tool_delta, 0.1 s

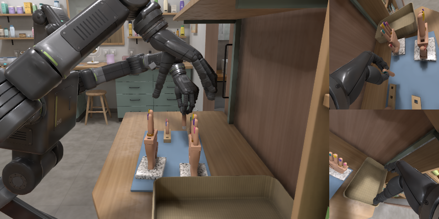R 39 131 541, 1 100 -1, 100 -1 -5, 96, tips 15 -12 123, 21 106 124, 4 106 125, -13 107 122, -28 104 102. L 73 296 931, 1 100 0, -51 0 86, 8, tips 15 -34 124, 24 -57 126, 6 -58 125, -10 -42 59, -21 -41 53. Camera 475, 0 30 95, 100 1 0

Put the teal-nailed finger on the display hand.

R500500500 L539486478500501470492t501491497i499505498m500504499r499499498l500499499
